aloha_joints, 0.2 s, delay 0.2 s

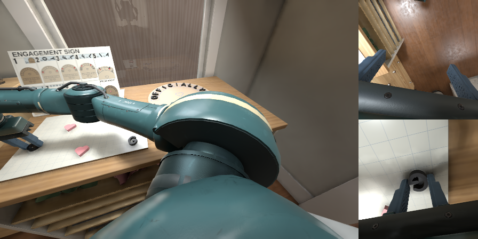R joints 88 9 -79 38 69 -94 81, 655 -173 844, 10 -17 -98, 82 58 -1, 33. L joints 154 34 -120 91 -40 101 -131, 378 175 1136, 0 0 -100, 0 100 0, 110. Torso joints 259. Base. Head -72 40. Camera 56 -81 1196, 24 -73 -64, -95 -31 0
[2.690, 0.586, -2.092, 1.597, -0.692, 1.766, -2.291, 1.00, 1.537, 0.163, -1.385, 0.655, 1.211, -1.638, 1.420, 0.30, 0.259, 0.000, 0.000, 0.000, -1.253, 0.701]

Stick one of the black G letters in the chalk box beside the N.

[2.690, 0.585, -2.092, 1.597, -0.692, 1.766, -2.291, 1.00, 1.552, 0.203, -1.373, 0.721, 1.216, -1.673, 1.439, 0.00, 0.259, 0.000, 0.000, 0.000, -1.253, 0.701]
